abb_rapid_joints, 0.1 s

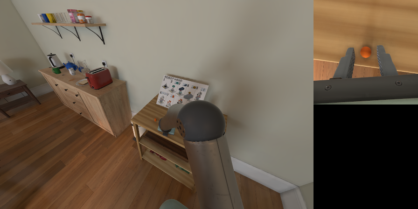R joints -53 34 -7 111 -40 17 72, 463 368 831, 43 9 -90, 20 -98 0, 36. Torso joints 463. Base. Camera 7 194 1486, 67 39 -63, 51 -86 0
MoveAbsJ [-52.6,34.2,-7.2,111.5,-39.7,17.2,72.0], vmax, fine, tool0;
g_MoveTo 36.1;
Set_torso [462.8];
Set_base [0.0,0.0,0.0];

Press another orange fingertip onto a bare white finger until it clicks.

MoveAbsJ [-53.3,36.0,-8.4,111.0,-40.2,15.5,72.9], vmax, fine, tool0;
Set_base [-0.2,0.0,0.0];
